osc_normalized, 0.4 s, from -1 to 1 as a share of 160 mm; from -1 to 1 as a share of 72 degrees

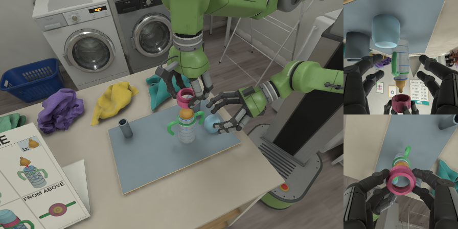R 556 -246 213, 1 -1 -100, 10 -99 1, 40, tips 19 -27 146, 18 28 146, -18 28 146, -18 -27 146. L 481 -193 98, 72 -48 -50, 58 81 4, 67, tips 18 42 147, 18 -42 147, -18 -42 147, -18 42 147. Base. Camera 802 7 563, -38 -51 -77, -75 66 -7

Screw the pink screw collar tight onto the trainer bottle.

[0.001, -0.003, -0.001, 0.000, 0.000, 0.000, 0.60, 0.000, 0.000, 0.000, 0.000, 0.000, 0.000, 0.000, 0.000, 0.000, 0.000, 0.000, 0.000, 0.002, -0.020, -0.019, -0.025, 0.007, 0.014, -0.08, 0.000, 0.000, 0.000, 0.000, 0.000, 0.000, 0.000, 0.000, 0.000, 0.000, 0.000, 0.000, 0.000, 0.000, 0.000]
